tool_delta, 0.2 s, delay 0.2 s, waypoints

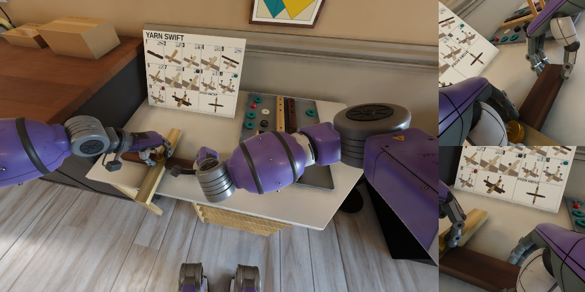R -80 476 253, -41 91 9, 21 0 98, 35, tips 15 23 124, 21 72 125, 4 73 125, -12 69 121. L -208 459 279, -1 100 -1, -70 -1 -72, 36, tips 15 -21 124, 24 -72 126, 6 -72 126, -10 -40 66. Base. Head 2 54. Camera 499, 0 81 58, 100 0 0

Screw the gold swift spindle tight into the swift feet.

R500500500500501500485t502521494i499488497m500492498r500499500 L500499499501500458473t501491499i499511500m499510498r500501499 B500500500
